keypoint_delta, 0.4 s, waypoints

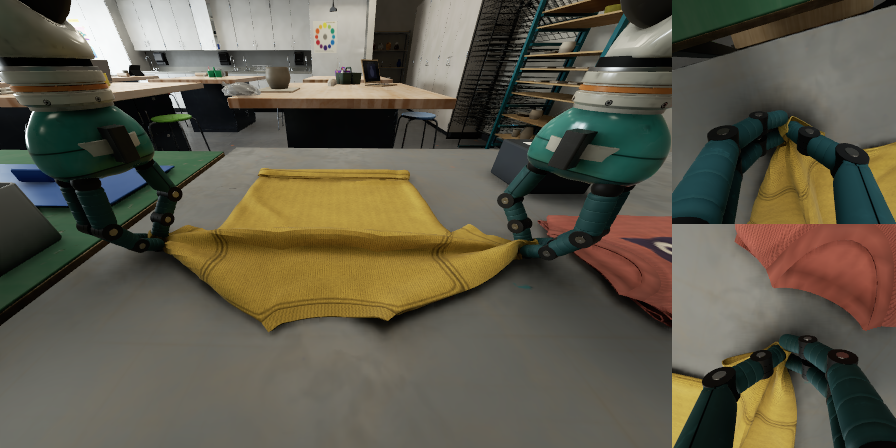R 239 176 213, 0 100 0, 43 0 -90, 0, tips 0 -7 143, 12 4 145, -12 7 145. L -233 175 224, 0 100 0, 32 0 95, 0, tips 0 9 143, 12 -5 144, -12 -6 146. Base. Head 0 35. Camera 199, 0 57 82, 100 0 0

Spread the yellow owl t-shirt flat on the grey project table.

R500500500488500526513500474t500483503i500519502m500515501 L500500500509500528491500473t500514503i500482502m500484500 B500500500
